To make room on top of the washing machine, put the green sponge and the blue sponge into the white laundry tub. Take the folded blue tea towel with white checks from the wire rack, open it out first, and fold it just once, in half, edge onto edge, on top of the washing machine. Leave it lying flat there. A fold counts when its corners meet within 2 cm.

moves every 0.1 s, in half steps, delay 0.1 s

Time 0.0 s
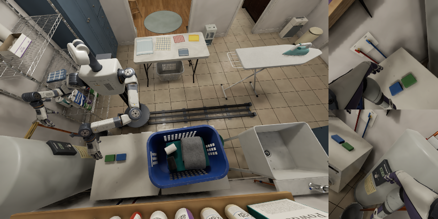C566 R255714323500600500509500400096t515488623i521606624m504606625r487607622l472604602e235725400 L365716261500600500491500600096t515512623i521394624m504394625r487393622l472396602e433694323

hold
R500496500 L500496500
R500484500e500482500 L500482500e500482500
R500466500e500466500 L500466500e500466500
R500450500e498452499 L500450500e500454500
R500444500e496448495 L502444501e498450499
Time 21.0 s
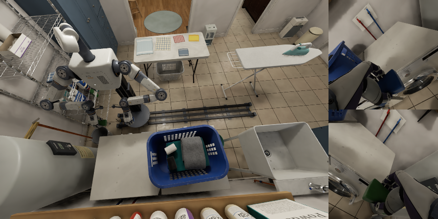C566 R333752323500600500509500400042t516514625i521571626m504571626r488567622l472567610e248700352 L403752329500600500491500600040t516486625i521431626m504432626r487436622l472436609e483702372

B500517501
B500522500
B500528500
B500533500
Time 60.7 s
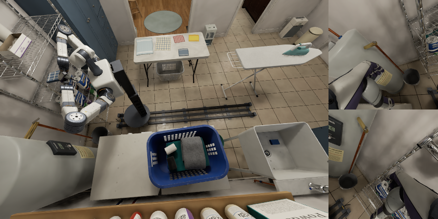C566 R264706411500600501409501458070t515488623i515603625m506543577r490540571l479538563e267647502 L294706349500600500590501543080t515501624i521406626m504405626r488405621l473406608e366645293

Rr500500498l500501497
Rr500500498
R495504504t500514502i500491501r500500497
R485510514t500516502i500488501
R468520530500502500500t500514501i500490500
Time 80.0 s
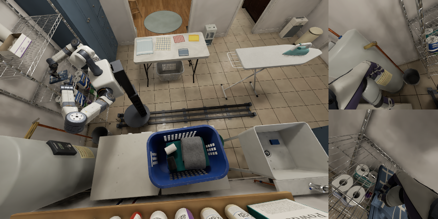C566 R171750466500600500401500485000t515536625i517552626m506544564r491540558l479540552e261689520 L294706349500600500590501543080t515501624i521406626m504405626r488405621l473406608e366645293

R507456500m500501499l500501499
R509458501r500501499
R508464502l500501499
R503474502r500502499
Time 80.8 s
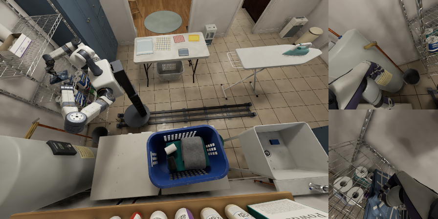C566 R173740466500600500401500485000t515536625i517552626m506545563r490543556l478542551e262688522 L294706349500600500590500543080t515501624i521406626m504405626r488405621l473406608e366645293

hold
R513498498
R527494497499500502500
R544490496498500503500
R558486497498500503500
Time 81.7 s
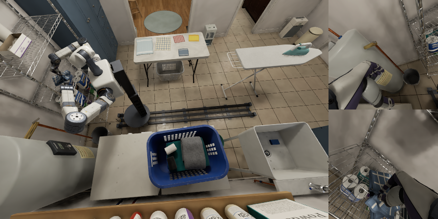C566 R194735463495600497401494485000t515536625i517552626m506545563r490543556l478542551e275694532 L294706349500600500590500543080t515501624i521406626m504405626r488405621l473406608e366645293

R605468471496506507500
R604464466496512507500
R599460461494516506500
R597458457495516504500
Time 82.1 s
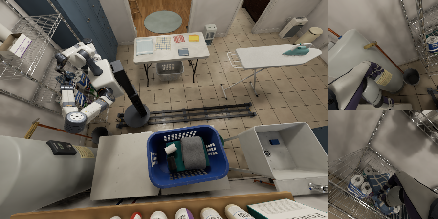C566 R215727457489599495401488492000t515536625i517552626m506545563r490543556l478542551e280697536 L294706349500600500590500543080t515501624i521406626m504405626r488405621l473406608e366645293

R592452454495516504500
R585446450495516504500e464452474
R573438447495514504500
R558432448496512502500
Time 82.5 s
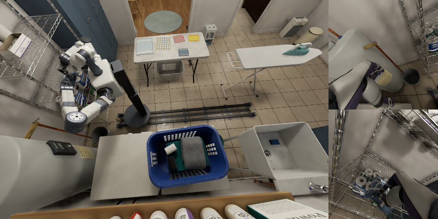C566 R232717447484598492401484504000t515537625i517552626m506545563r490543556l478542551e274689531 L294706349500600500590501543080t515501624i521406626m504405626r488405621l473406608e366645293

R548430449497510501500t504531486
R539426449497510501500
R529424450497510501500
R524420451497508501500
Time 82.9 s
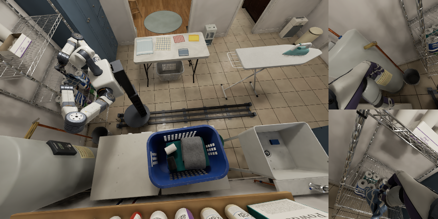C566 R240702437481598491402482511000t514537625i517552626m506545563r490543556l478542551e266673520 L294706349500600499590500543080t515501624i521406626m504405626r488405621l473406608e366645293

R519420451497508501500e487418444
R517418452497508501500
R514418453496508502500
R514420453496506502500e514424448
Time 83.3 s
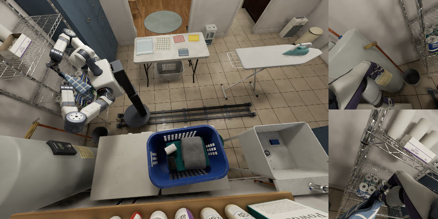C566 R243685427480597490403482517000t514537625i517552626m506545563r490543556l478542551e263657508 L294706349500600499590501543080t515501624i521406626m504405626r488405621l473406608e366645293

R514420453497506501500e523424449
R514418453497508501500e522430446
R515424455496508502500
R513432459496506502500
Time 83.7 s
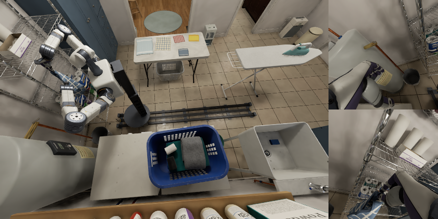C566 R246669417478597490404481523000t514537625i517552626m506545563r490543556l478542551e267643497 L294706349500600499590501543080t515501624i521406626m504405626r488405621l473406608e366645293

R510442467497504501500
R508454475499504502500
R504466481499504502500
R504476486
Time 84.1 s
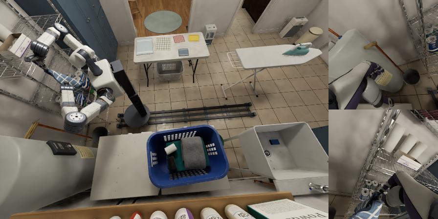C566 R248659411477597489405481526000t514537625i517552626m506545563r490543556l478542551e269637490 L294706349500600500590501543080t515501624i521406626m504405626r488405621l473406608e366645293

R502486492
hold
hold
hold
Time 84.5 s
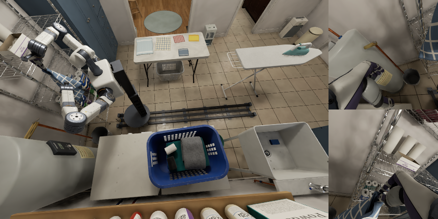C566 R248657410477597489405481526000t514537625i517552626m506545563r490543556l478542551e270636488 L294706349500600500590501543080t515501624i521406626m504405626r488405621l473406608e366645293

hold
hold
hold
hold
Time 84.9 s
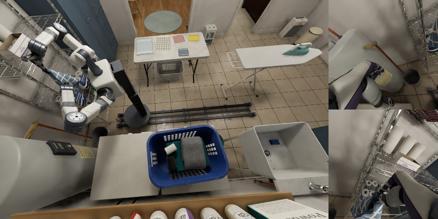C566 R248657410477597489405481526000t514537625i517552626m506545563r490543556l478542551e270636489 L294706349500600500590501543080t515501624i521406626m504405626r488405621l473406608e366645293

hold
hold
hold
hold
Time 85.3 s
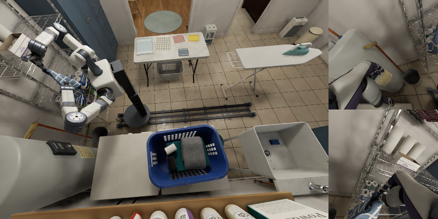C566 R248657410477597489405481526000t514537625i517552626m506545563r490543556l478542551e270636489 L294706349500600500590501543080t515501624i521406626m504405626r488405621l473406608e366645293

hold
hold
hold
hold
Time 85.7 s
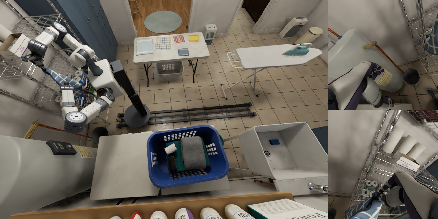C566 R248657410477597489405481526000t514537625i517552626m506545563r490543556l478542551e270636489 L294706349500600500590501543080t515501624i521406626m504405626r488405621l473406608e366645293

hold
hold
hold
hold
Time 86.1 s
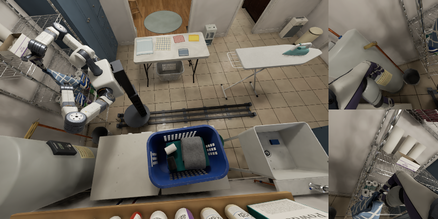C566 R248657410477597489405481526000t514537625i517552626m506545563r490543556l478542551e270636489 L294706349500600500590501543080t515501624i521406626m504405626r488405621l473406608e366645293

hold
hold
hold
hold
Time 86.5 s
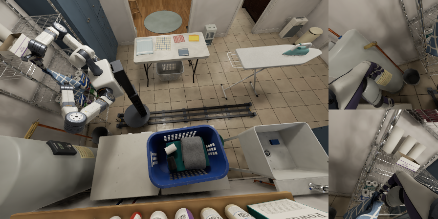C566 R248657410477597489405481526000t514537625i517552626m506545563r490543556l478542551e270636489 L294706349500600500590501543080t515501624i521406626m504405626r488405621l473406608e366645293

hold
hold
hold
hold
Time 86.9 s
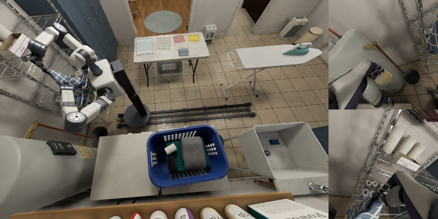C566 R248657410477597489405481526000t514537625i517552626m506545563r490543556l478542551e270636489 L294706349500600500590501543080t515501624i521406626m504405626r488405621l473406608e366645293

hold
hold
hold
hold
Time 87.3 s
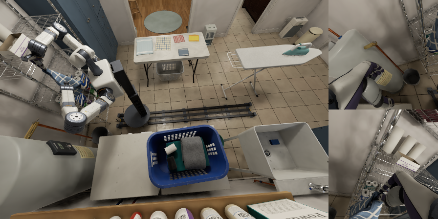C566 R248657410477597489405481526000t514537625i517552626m506545563r490543556l478542551e270636489 L294706349500600500590501543080t515501624i521406626m504405626r488405621l473406608e366645293

hold
hold
hold
hold
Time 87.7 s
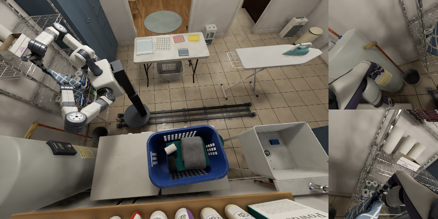C566 R248657410477597489405481526000t514537625i517552626m506545563r490543556l478542551e270636489 L294706349500600500590501543080t515501624i521406626m504405626r488405621l473406608e366645293

hold
hold
hold
hold
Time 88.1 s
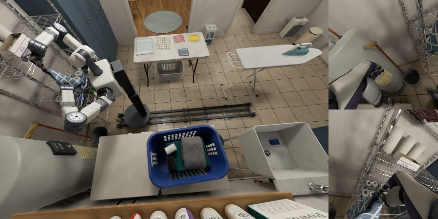C566 R248657410477597489405481526000t514537625i517552626m506545563r490543556l478542551e270636489 L294706349500600500590501543080t515501624i521406626m504405626r488405621l473406608e366645293

hold
hold
hold
hold
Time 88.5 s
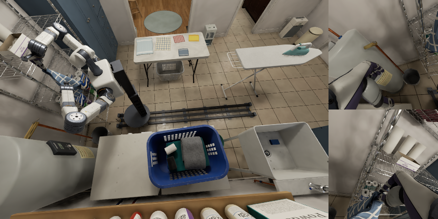C566 R248657410477597489405481526000t514537625i517552626m506545563r490543556l478542551e270636489 L294706349500600500590501543080t515501624i521406626m504405626r488405621l473406608e366645293

hold
hold
hold
hold
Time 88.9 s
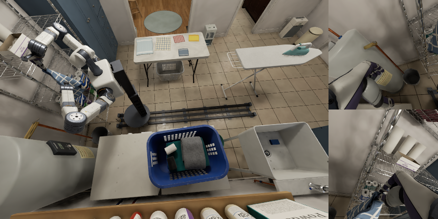C566 R248657410477597489405481526000t514537625i517552626m506545563r490543556l478542551e270636489 L294706349500600500590501543080t515501624i521406626m504405626r488405621l473406608e366645293

hold
hold
B500500502
B500500507
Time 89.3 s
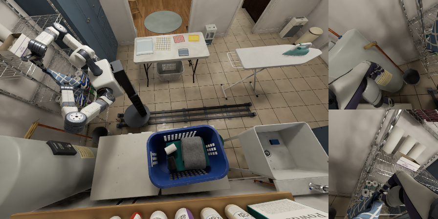C566 R248657410477597489405481526000t514537625i517552626m506545563r490543556l478542551e269636488 L294706349500600500590501543080t515501624i521406626m504405626r488405621l473406608e367645293

B500500515
B500500524
B500500532
B501500539
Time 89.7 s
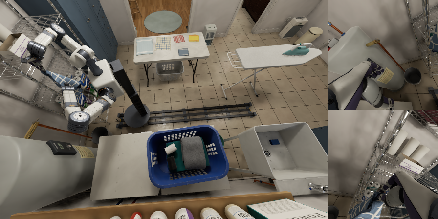C566 R249657403478597487404481519000t514537625i517552626m506545563r490543556l478542551e265636482 L299706344500600500587501549080t515501624i521406626m504405626r488405621l473406608e375645294

B501500547
R500500500 B501499554
B501499560
B501500566
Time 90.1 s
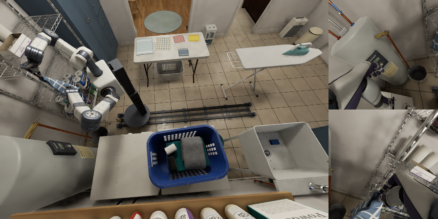C566 R252657385480597484402481504000t514537625i517552626m506545563r490543556l478542551e255636466 L311706335500600500578501562080t515501624i521406626m504405626r488405621l473406608e394645297

B501500571
B501499573
B501499577
B501499579
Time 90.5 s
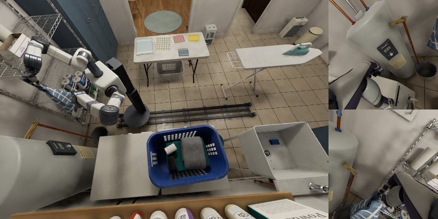C566 R262657361484597480404481482000t515537625i517552626m506545563r490543556l478542551e247636441 L330706326500600500562500578080t515501624i521406626m504405626r488405621l473406608e419645308

B501499582
B501499582
B500499582
B501499581
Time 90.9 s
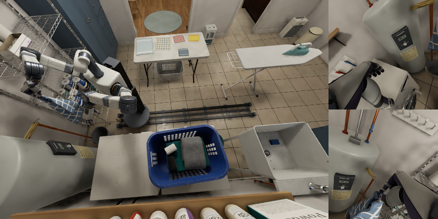C566 R278658338490597477411481459000t515537625i517552626m506545563r490543556l478542551e244636412 L353706321500600500541500591080t515501624i521406626m504405626r488405621l473406608e444645326

R501500503497500501500 B501499578
B500499575
B500499571
B501499567
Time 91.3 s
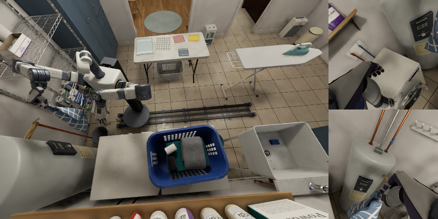C566 R298658322495597474423480439000t516536625i516552626m506545563r490543556l478542551e248636386 L375706322500600500519501598080t515501624i521406626m504405626r488405621l473406608e463645348

B501499562
B500499556
B500499550
B500499543
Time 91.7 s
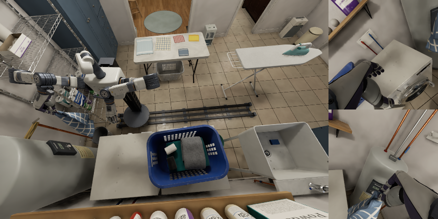C566 R314658313499597474433480428000t516536625i517552626m506545563r490543556l478542551e253636370 L389706325500600500503500600080t515501624i521406626m504405626r488405621l473406608e471645363

B500500535
B500500526
B500500518
B500500510
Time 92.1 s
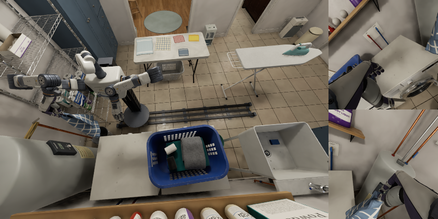C566 R325658309502596474441480422000t516536625i517552626m506545563r490543556l478542551e259636358 L399706329500600499493501600080t515501624i521406626m504405626r488405621l473406608e477645377

hold
hold
hold
hold
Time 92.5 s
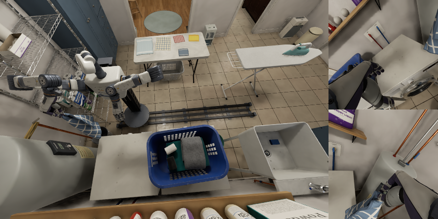C566 R325658309502596474442480421000t516536625i517552626m506545563r490543556l478542551e260636357 L399706330500600499492501600080t515501624i521406626m504405626r488405621l473406608e477645378

hold
hold
Lm500501500
Lt500503500i498497500m500513497r500506500l500499500
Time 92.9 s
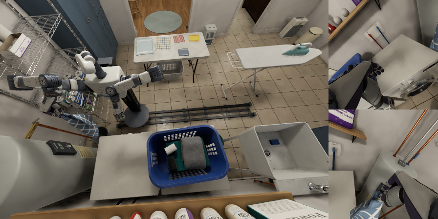C566 R325658309502596474442480421000t516536625i517552626m506545563r490543556l478542551e260636357 L399706330500600500492501600080t515501624i521406626m504405626r488405621l473406608e477645378

Lt500507500i496493499m501533485r500528494l501515503
Lt500509499i495491498m502545463r501549472l505544494
Lt500508499i496492498m502533458r502543454l507554468
Lm502516468r502523455l504534454
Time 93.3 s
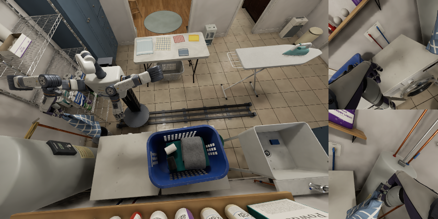C566 R325658309502596474442480421000t516536625i517552626m506545563r490543556l478542551e260636357 L399706330500600500492500600071t515509624i517397624m505448598r489448603l476440607e477645378

Lr501506477
Lm500501494l500499484
Lm500500497r500500498l500499493
Lr500500498
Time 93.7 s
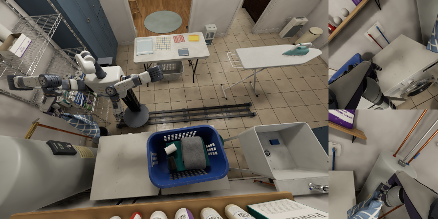C566 R325658309502596474442480421000t516536625i517552626m506545563r490543556l478542551e260636357 L399706330500600500492501600072t515512623i515394623m506456575r490460570l479461562e477645378

Lr500500498l501500498
Lr500500498l501500499
hold
hold
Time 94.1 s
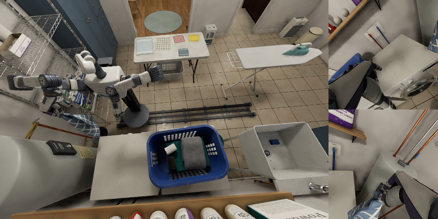C566 R325658309502596474442480421000t516536625i517552626m506545563r490543556l478542551e260636357 L399706330500600500492501600072t515512623i515394623m506456574r490460567l479461560e477645378

hold
hold
hold
hold
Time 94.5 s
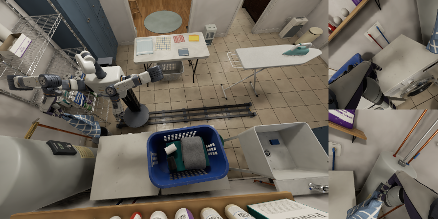C566 R325658309502596474442480421000t516536625i517552626m506545563r490543556l478542551e260636357 L399706330500600500492501600072t515512623i515394623m506456574r490460567l479461560e477645378

hold
hold
hold
hold
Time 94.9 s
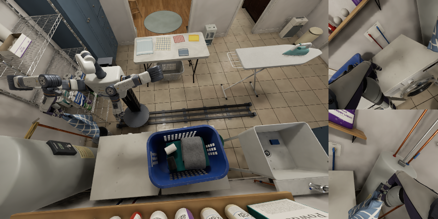C566 R325658309502596474442480421000t516536625i517552626m506545563r490543556l478542551e260636357 L399706330500600500492501600072t515512623i515394623m506456574r490460567l479461560e477645378

hold
hold
hold
hold
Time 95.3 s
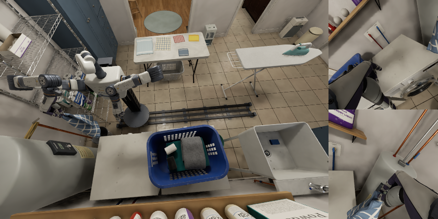C566 R325658309502596474442480421000t516536625i517552626m506545563r490543556l478542551e260636357 L399706330500600500492501600072t515512623i515394623m506456574r490460567l479461560e477645378

hold
hold
hold
hold
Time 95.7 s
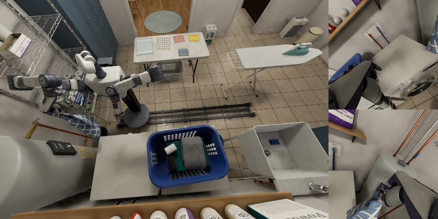C566 R325658309502596474442480421000t516536625i517552626m506545563r490543556l478542551e260636357 L399706330500600500492501600072t515512623i515394623m506456574r490460567l479461560e477645378

hold
hold
hold
hold
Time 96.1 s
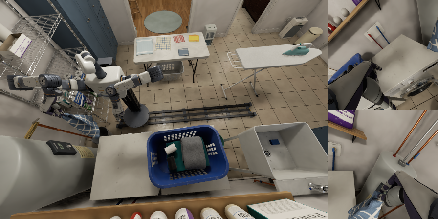C566 R325658309502596474442480421000t516536625i517552626m506545563r490543556l478542551e260636357 L399706330500600500492501600072t515512623i515394623m506456574r490460567l479461560e477645378

hold
hold
hold
hold
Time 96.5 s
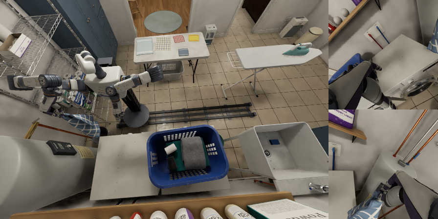C566 R325658309502596474442480421000t516536625i517552626m506545563r490543556l478542551e260636357 L399706330500600500492501600072t515512623i515394623m506456574r490460567l479461560e477645378

hold
hold
hold
hold
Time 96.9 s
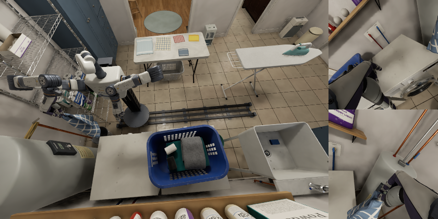C566 R325658309502596474442480421000t516536625i517552626m506545563r490543556l478542551e260636357 L399706330500600500492501600072t515512623i515394623m506456574r490460567l479461560e477645378

hold
hold
hold
hold
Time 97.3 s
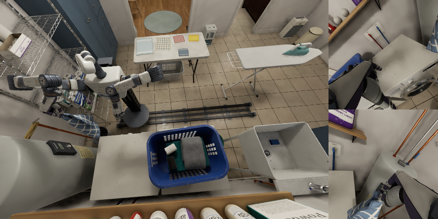C566 R325658309502596474442480421000t516536625i517552626m506545563r490543556l478542551e260636357 L399706330500600500492501600072t515512623i515394623m506456574r490460567l479461560e477645378

hold
hold
hold
hold
hold
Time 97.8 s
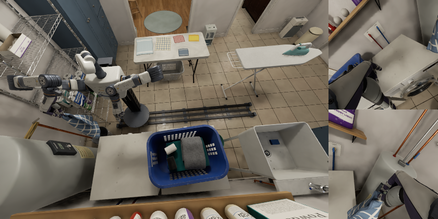C566 R325658309502596474442480421000t516536625i517552626m506545563r490543556l478542551e260636357 L399706330500600500492501600072t515512623i515394623m506456574r490460567l479461560e477645378

hold
hold
hold
hold
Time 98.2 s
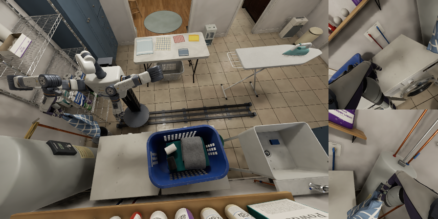C566 R325658309502596474442480421000t516536625i517552626m506545563r490543556l478542551e260636357 L399706330500600500492501600072t515512623i515394623m506456574r490460567l479461560e477645378

hold
hold
hold
hold
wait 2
